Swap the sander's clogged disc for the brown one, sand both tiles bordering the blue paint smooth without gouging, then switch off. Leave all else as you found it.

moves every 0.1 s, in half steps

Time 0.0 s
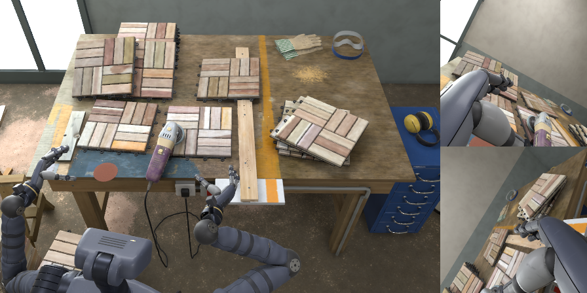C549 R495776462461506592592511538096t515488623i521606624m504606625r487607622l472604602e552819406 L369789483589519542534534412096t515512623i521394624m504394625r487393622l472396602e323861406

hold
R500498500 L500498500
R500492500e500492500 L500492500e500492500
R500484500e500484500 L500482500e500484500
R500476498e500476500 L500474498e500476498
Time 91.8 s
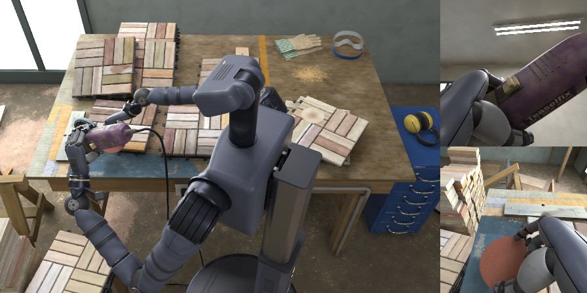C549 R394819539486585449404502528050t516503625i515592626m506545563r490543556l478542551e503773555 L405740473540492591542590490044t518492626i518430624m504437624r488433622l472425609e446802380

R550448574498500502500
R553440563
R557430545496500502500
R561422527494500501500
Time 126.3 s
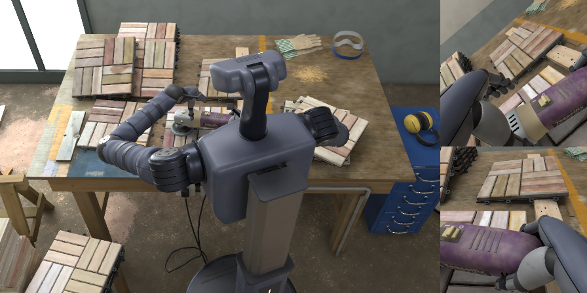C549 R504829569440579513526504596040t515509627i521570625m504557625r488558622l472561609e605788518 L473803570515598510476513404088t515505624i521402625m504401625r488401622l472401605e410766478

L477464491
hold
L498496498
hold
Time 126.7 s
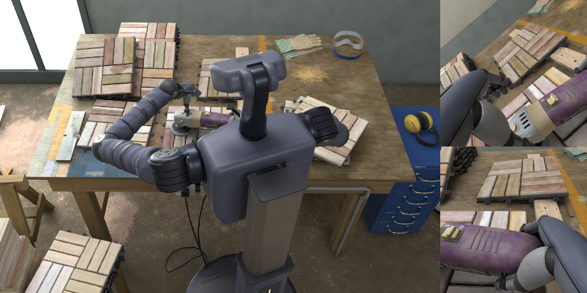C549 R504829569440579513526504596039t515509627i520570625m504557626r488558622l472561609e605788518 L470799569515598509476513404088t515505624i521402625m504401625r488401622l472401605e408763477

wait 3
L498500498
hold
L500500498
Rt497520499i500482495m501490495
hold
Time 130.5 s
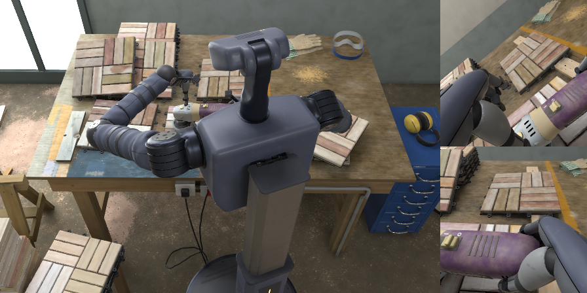C549 R504813568443581513526503597041t511509626i520571626m504559627r488558622l473561609e604772519 L469783568516598509477512404067t515510624i515399625m506457575r490460566l478461560e407747476

R466486460498492516500 L494486451494488485500t500494501i500505501
R458484449498492516500 L489484438492484481500t500494500i500505500
R452484446498492518500 L490484432490484479500t500494500
R454486448498492520500t512522500e479516488 L490486432488484479500t500495500i500503500
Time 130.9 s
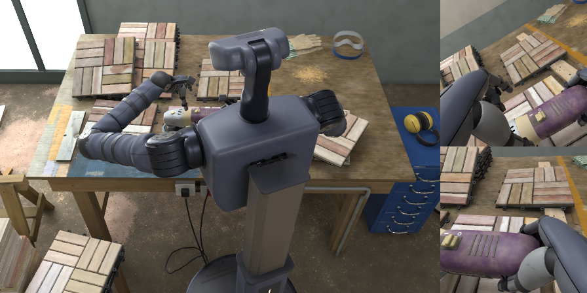C549 R495811559439579508520506598041t511509626i520571626m504559627r488558622l473561609e599776517 L468780556529596506489509401056t515502624i515406626m506457575r490460566l478461560e401749466

R456488448496492518500e477512493 L492486435490482479500t500495500i500504500
R456486448496490516500 L493492437490484479500t500495499
R458486449498490516500 L493510443490486481500t500495497i500503499
R458486449498492518500 L494528451492488483500t500494494i500503496
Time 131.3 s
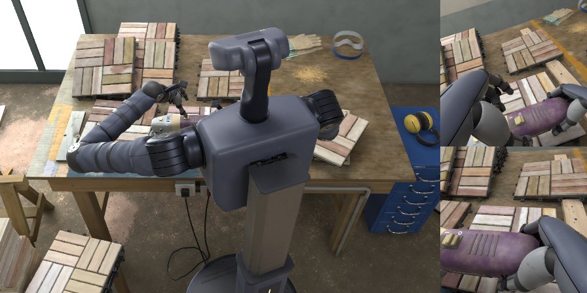C549 R484810548434575502513510599042t512509627i520572626m504560627r488558622l473561609e593779516 L466779543543590503503502400048t515496623i515410626m506457575r490460566l478461560e396750454

R463488457496494516500 L498536468495492489500t500495493i500504494
R471488468496494514500 L501532488t500497494i500505492
R488490482 L502520498t500495491i500504493
Lt500495491i500504492
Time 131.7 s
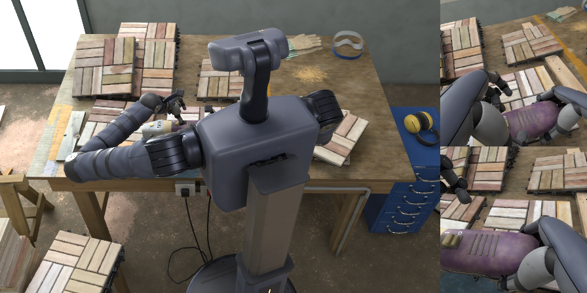C549 R477810540432573497509512599042t512509627i520572626m504560627r488558622l473561609e588782514 L466786539547588503507500400039t515490615i515416617m506457575r490460566l478461560e396752448

Lt500494492i500504493
Rt512522499i500481495m500489495 Lt501495495i501504493
Lt501495497i501505495
L502498498t501496499i501505497
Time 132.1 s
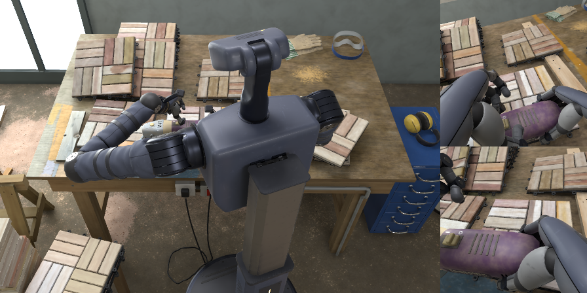C549 R478810540432573498509512599041t513510627i520572626m503560627r488558622l473561609e588782514 L466786539547588503506500400029t516483607i516422608m506457575r490460566l478461560e396752448

Lt501495500i501504499
Li501505500
R502492498499500512500 Lt500497500i500505500
Re502496504 Lt500498500i500505500
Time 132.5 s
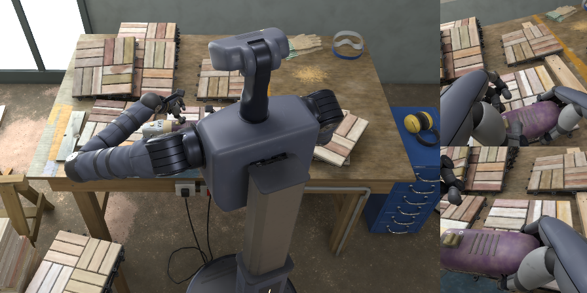C549 R477810540431573497509512599041t513510627i519573626m503560627r488558622l473561609e588782514 L466786539547588503506500400021t517478607i517428607m506457575r490460566l478461560e396752449

Li500505500
R504490498 Lt500499500i500505500
Lt500497500i500505500
Lt501497500i501505500
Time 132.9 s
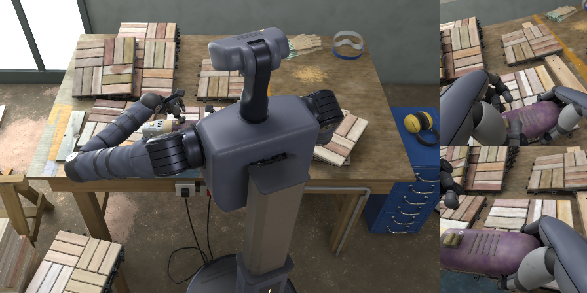C549 R477810540431573497509513599041t513510627i519573626m503560627r488558622l473561609e589782514 L466786539547588503506500400016t517476607i517433608m506457574r490460566l478461560e396752449

Lt501496500i501505500
Lt501496500i501505500
Li500505500
Lt500497500i500505500
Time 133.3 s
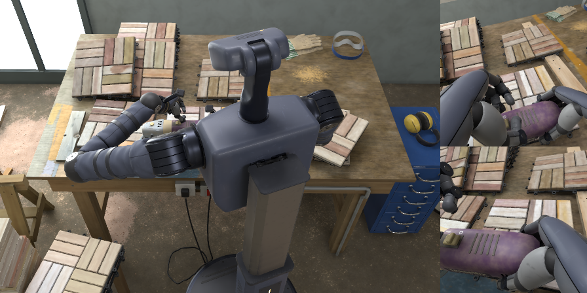C549 R477810540431572497509513599041t513510627i519573626m503560627r488558622l473561609e589782514 L466786539547588503506500400009t518472607i518439608m506457574r490460566l478461560e396752449

Lt500497500i500505500
Lt500496500
Lt500496500i500502500
Lt500496500
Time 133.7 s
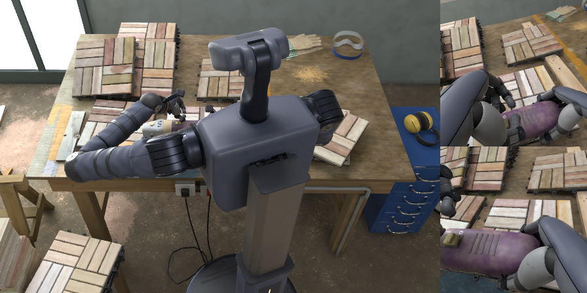C549 R477810540431573497509513599041t513510627i519573626m503560627r488558622l473561609e589782514 L466786539547588503506500400002t518467607i518443608m506457574r490460566l478461560e396752449

Lt500496500
L502500498t500496500
L502518502498504500500t500498498i501503498m500500499r500500499
L502540504498506500500t500499500i500501500m500499500r500499500
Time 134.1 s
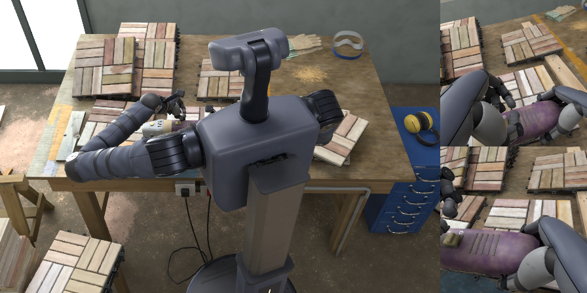C549 R478810540431572497509513599041t513510627i519573626m503560627r488558622l473561609e589782514 L466788539547588502505499400000t518463607i519444608m506457574r490460566l478461560e396753449

L502544502498504500500t500499498i500503498e506508503
L502538498t501494497i501506497m500500497r500500498l501499498
L496526498t500499500i500499500m500500501r500501500l501500500
L492514497m500500501
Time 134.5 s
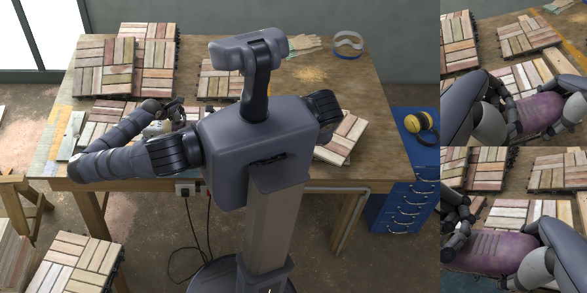C549 R477810540431573497509513599041t513510627i519573626m503560627r488558622l473561609e589782514 L465797540548588500503498400000t518460605i519448606m506457572r490460565l479461559e397755449

L484504496i499496502r500500501
L478500497
L474498497
L474498497
